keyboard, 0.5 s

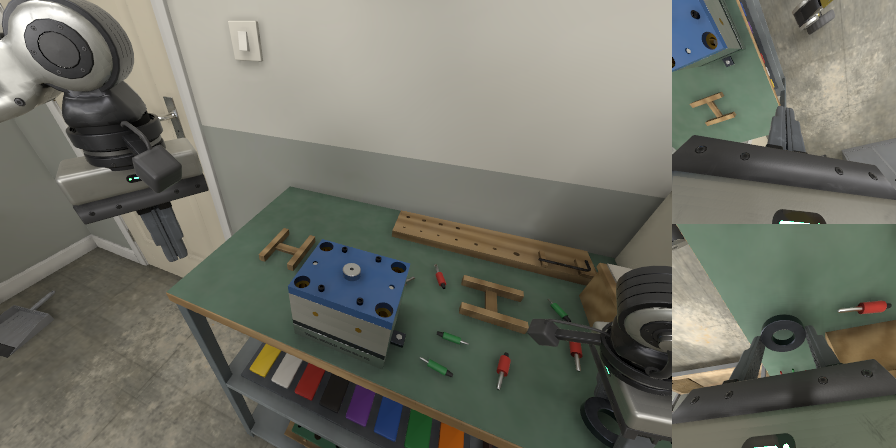R 357 410 132, 27 96 -11, 36 0 93, 57. L -198 224 253, 0 100 1, -82 1 -57, 0. Base. Head 11 36. Camera 445, 0 59 80, 100 0 0

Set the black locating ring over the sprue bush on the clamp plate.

R> a73 r63 w37 q19 x10 L> z5
